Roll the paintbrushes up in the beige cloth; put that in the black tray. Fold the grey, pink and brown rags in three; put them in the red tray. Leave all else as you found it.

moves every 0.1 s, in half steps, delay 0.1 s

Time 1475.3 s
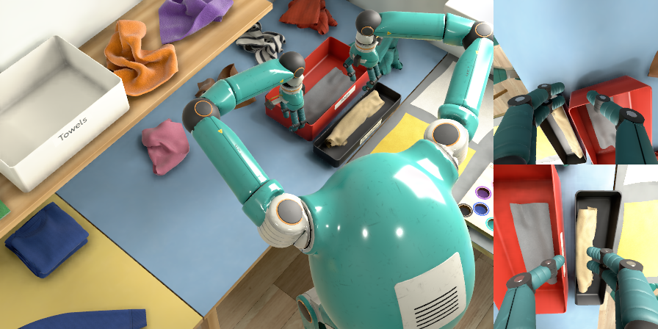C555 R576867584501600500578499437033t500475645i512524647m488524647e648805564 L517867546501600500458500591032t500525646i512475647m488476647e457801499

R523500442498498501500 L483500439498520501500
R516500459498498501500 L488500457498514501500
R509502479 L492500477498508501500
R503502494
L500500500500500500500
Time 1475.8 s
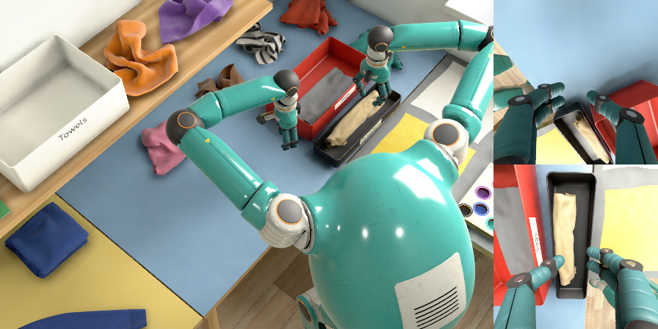C555 R581867572501600500579500438033t500475645i512524647m488524647e654804561 L514867533500600500471500596032t500525646i512475647m488476647e451801493

hold
hold
B500501501
B500504507
B501509517
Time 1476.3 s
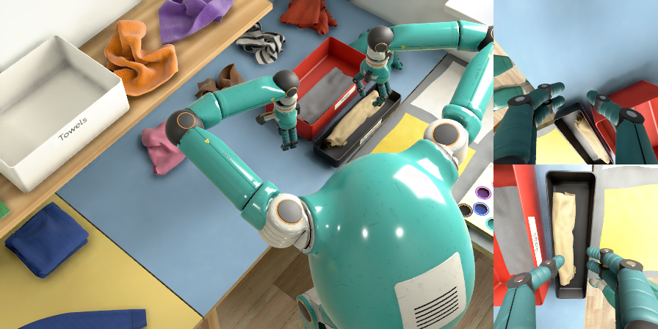C555 R579867572501600500579499439033t500475645i512524647m488524647e652804562 L513867533500600500470500595032t500525646i512475647m488476647e450800492

B502515529
B502521541
B503526551
B503530559
B503533565
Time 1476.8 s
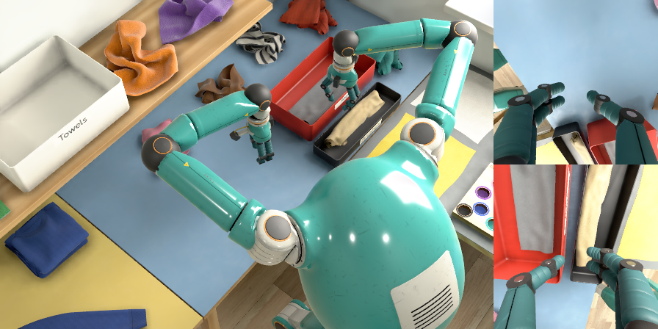C555 R548867567501600500588499452033t500475645i512524647m488524647e622804569 L489867518500600500455500589032t500525646i512475647m488476647e434800467

B503535569
B503536569
B503535568
B502533565
B502530560
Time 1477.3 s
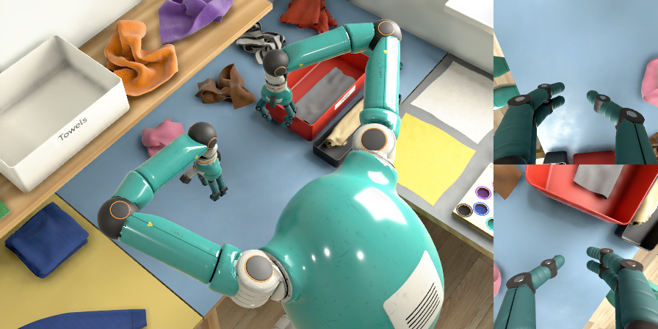C555 R501867549501600500597499477033t500475645i512524647m488524647e572804569 L456867486500600500434500575032t500525646i512475647m488476647e416801423

B502526552
B502521542
B502516531
B502509519
hold
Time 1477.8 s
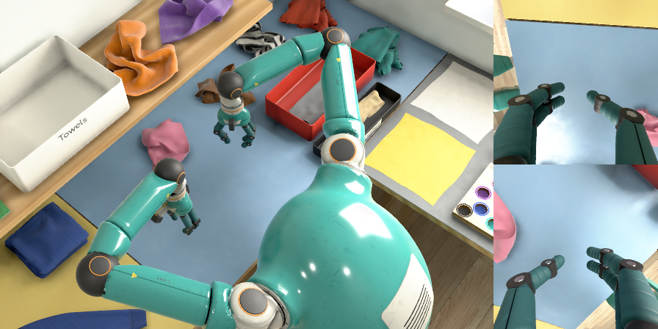C555 R477867533501600501600499491033t500475645i512524647m488524647e545804564 L442867464500600500424500565032t500525646i512475647m488476647e411801397

hold
hold
hold
hold
hold
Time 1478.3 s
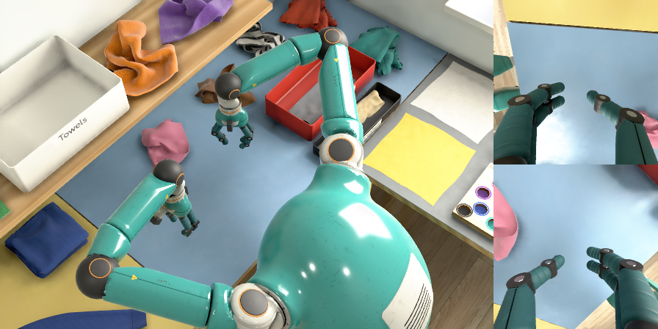C555 R478867534501600500600499491033t500475645i512524647m488524647e545804564 L442867465500600500424500565032t500525646i512475647m488476647e412800397

hold
R494514506500496500500
R486530512500492500500
R478550519500488500500
R472560524499486503500
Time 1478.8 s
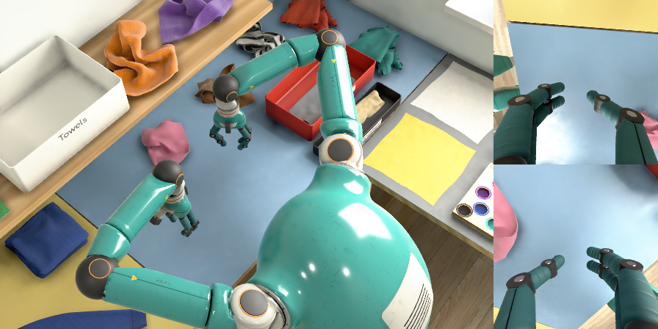C555 R475873536501600500600499496033t500475645i512524647m488524647e542807564 L442867465500600500424500565032t500525646i512475647m488476647e411800397

R464554531499484503500
R458542536501484502500
R449526539501486502500
R443514545500486500500
R439506547500486500500e455506493
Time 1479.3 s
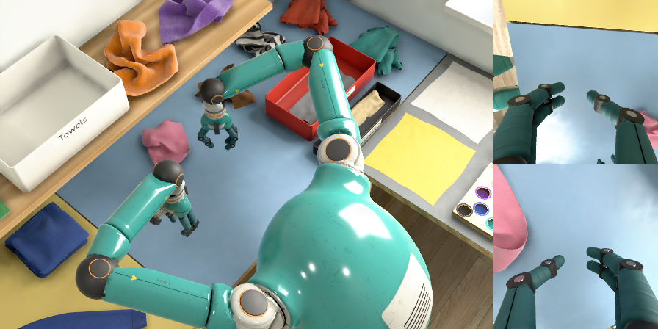C555 R463883546500600500599500510033t500475645i512524647m488524647e533813565 L442867465500600500424500565032t500525646i512475647m488476647e411800397

R439506547501486502500
R439506547501488502500
R439508547501488502500
R438508545501488502500
R437508543501490502500
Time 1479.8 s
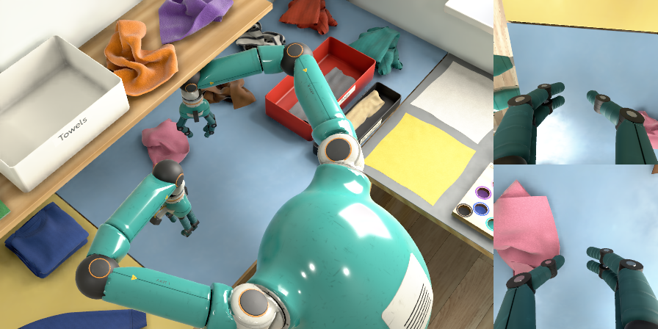C555 R446885559500600499597500522033t500475645i512524647m488524647e519817561 L442867465500600500424500565032t500525646i512475647m488476647e411800397

R436508542501492502500
R438508541501492502500
R448506533503492501500
R462504523503494501500
R480502513
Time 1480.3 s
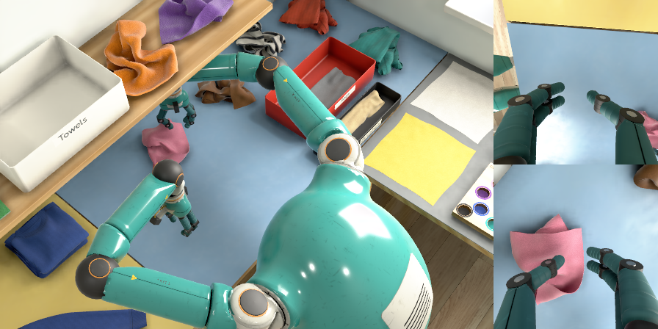C555 R432887568500600500596500529033t500475645i512524647m488524647e504821554 L442867465500600500424500565032t500525646i512475647m488476647e411800397

hold
hold
hold
hold
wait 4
R500502500498500505500
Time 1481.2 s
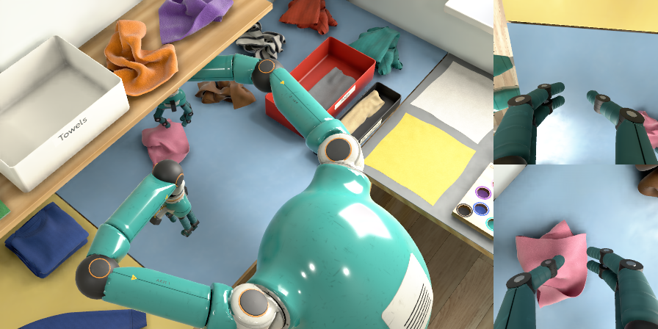C555 R431887569500600500596500529033t500475645i512524647m488524647e503821554 L442867465500600500424500565032t500525646i512475647m488476647e411800397

R498502501497500511500
R499502503495498516500
R497504504493498520500
R497506504492498523500
R497504504492498523500
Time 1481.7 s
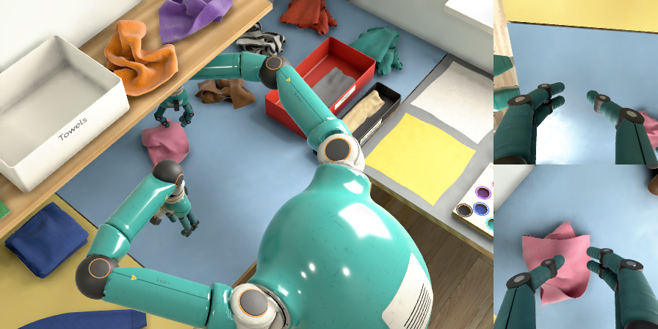C555 R430888570487599496594514530033t500475645i512524647m488524647e511823558 L442867465500600500424500565032t500525646i512475647m488476647e411800397

R500506504492498523500
R499510503493498520500
R499514503494498515500
R498518501497498511500
R498518501
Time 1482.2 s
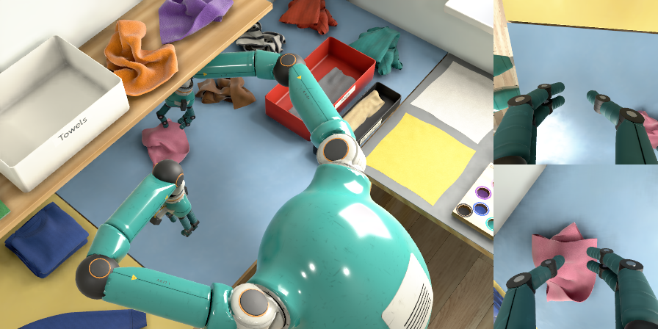C555 R429890570470595490590531531033t500475645i512524647m488524647e519826562 L442867465500600500424500565032t500525646i512475647m488476647e411800397

R500516500
hold
R500504500
hold
hold
hold
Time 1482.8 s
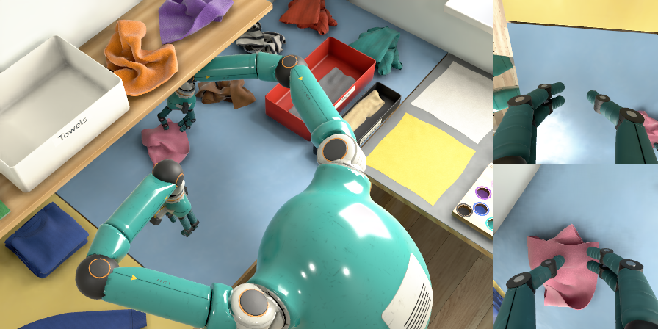C555 R429893570469594489589533531033t500475645i512524647m488524647e519827562 L442867465500600500424500565032t500525646i512475647m488476647e411800397

R500502500
R500504500
R500506500
R500506500
R500508500
R500508500
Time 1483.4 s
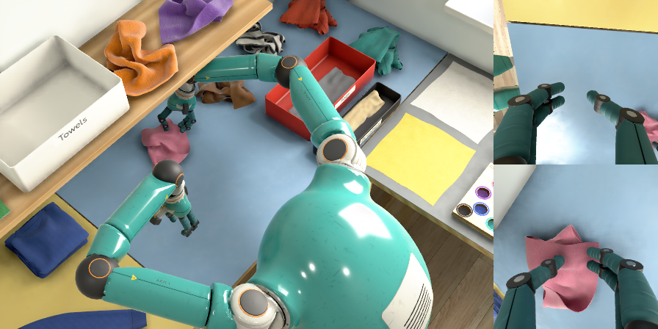C555 R429895570469594489589533531033t500475645i512524647m488524647e519828562 L442867465500600500424500565032t500525646i512475647m488476647e411800397

R500508500499500498500
R500508500
R499508498
R500500500i500502501
Rm500501500
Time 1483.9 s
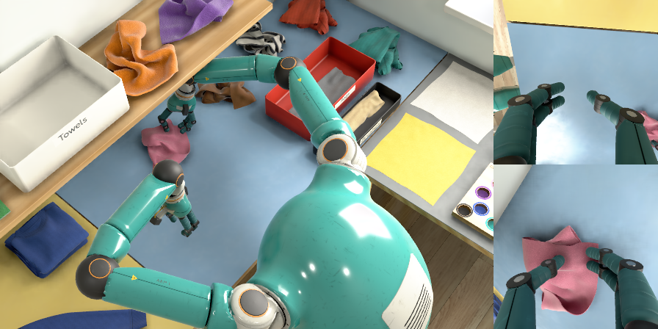C555 R429895570470595489589532531032t500475645i512523646m488524646e519828562 L442867465500600500424500565032t500525646i512475647m488476647e411800397

hold
Ri500503501
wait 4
Ri500503501
hold
hold
Ri500504501
hold
R504502500
R511502499
R518502499
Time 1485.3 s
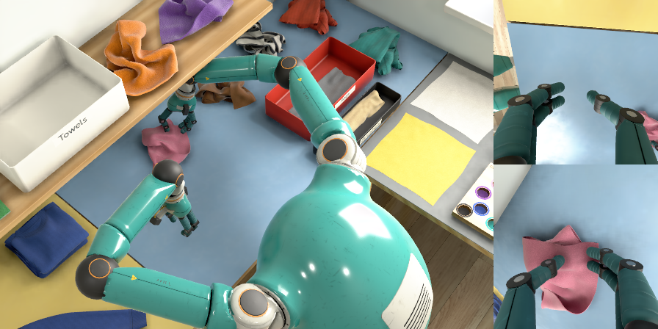C555 R430895570470595489589532531033t500475645i512524647m488524646e520828562 L442867465500600500424500565032t500525646i512475647m488476647e411800397

R521502500
R521502500i500504501
R520502498
R520502498
R521502500
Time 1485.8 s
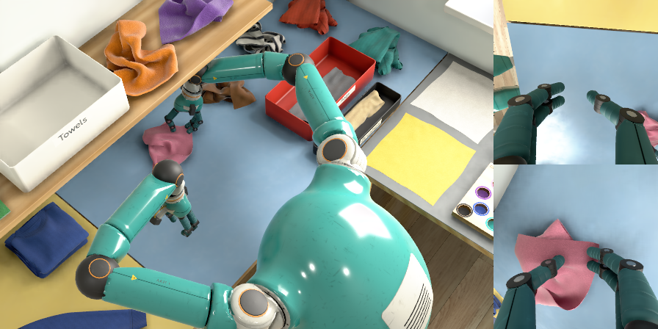C555 R436895570469595489589532531033t500475645i512524647m488524646e525827564 L442867465500600500424500565032t500525646i512475647m488476647e411800397

R520502498
R520502498
R520502498
R521502500
R521502500
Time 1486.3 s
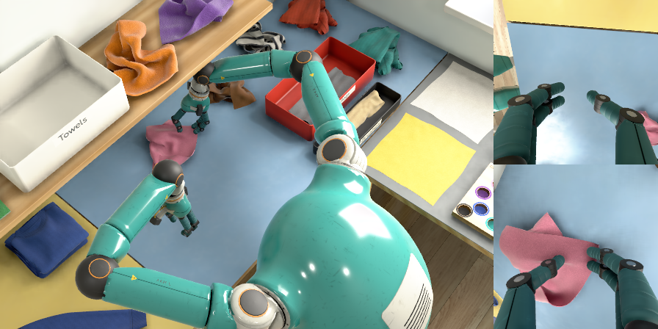C555 R441895569469595489589532531033t500475645i512524647m488524646e531825565 L442867465500600500424500565032t500525646i512475647m488476647e411800397

R520502498
R521502500
R520502498
R521502500
R520502498i500504500
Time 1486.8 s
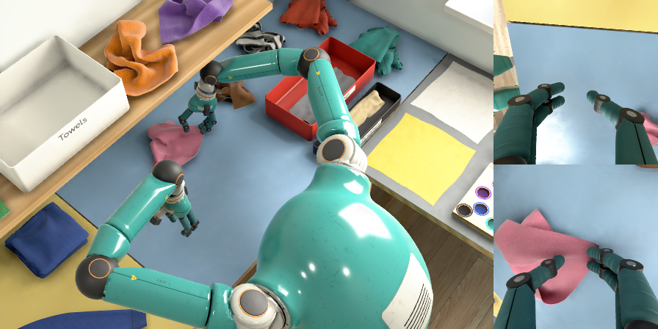C555 R446895569469595489589532531033t500475645i512524647m488524646e536824566 L442867465500600500424500565032t500525646i512475647m488476647e411800397

R521502500
R521502500
R520502498i500504501
R520502498
R516502500
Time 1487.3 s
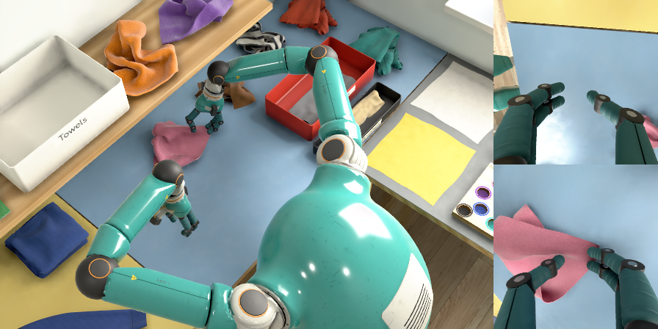C555 R452895569469595489589532531033t500475645i512525646m488524646e541823566 L442867465500600500424500565032t500525646i512475647m488476647e411800397

R509502500
Ri500503502
R500502500
hold
hold
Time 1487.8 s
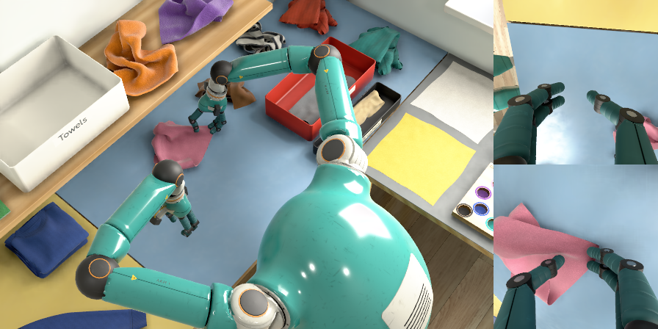C555 R453895569470595489589532531033t500475645i512524647m488524646e542822567 L442867465500600500424500565032t500525646i512475647m488476647e411800397

hold
hold
Ri500504501
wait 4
R499502498500502500500
R506502494500506500500
